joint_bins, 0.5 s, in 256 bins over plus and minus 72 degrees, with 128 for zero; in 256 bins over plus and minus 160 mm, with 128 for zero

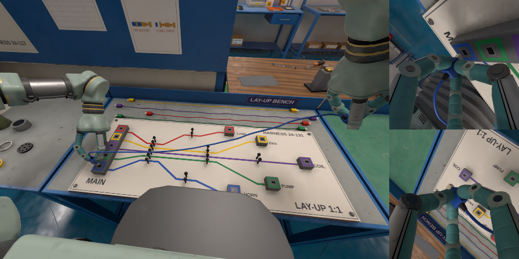R joints 138 43 -112 121 -124 145 99, 368 -308 1120, 1 -49 -87, -1 87 -49, 10, tips 0 -9 144, 14 5 146, -15 5 146. L joints 106 57 -125 97 -103 128 -13, 327 372 900, -68 -2 -74, 74 -4 -68, 10, tips 0 9 143, 14 -4 145, -15 -5 146. Torso joints 308. Base. Camera 103 9 1340, 66 7 -75, 10 -99 0

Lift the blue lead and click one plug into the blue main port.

127 126 130 128 129 128 130 1 128 129 127 125 126 126 131 126 125 128 133 133 134 126 121 138 0 128 125 126 124 130 125 132 130 124 128 128 128 128
